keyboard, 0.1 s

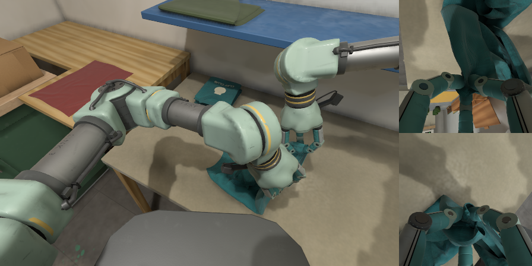R 272 408 302, 33 93 -18, -29 -8 -95, 5, tips 0 -11 145, 9 5 145, -9 5 145. L 195 406 205, 53 84 10, -34 11 93, 3, tips 0 11 144, 8 -4 143, -7 -3 143. Base. Head 3 49. Camera 592, 0 75 66, 100 0 0

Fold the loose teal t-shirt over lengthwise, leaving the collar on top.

R> a2 w1 x5 L> a2 w1 z9
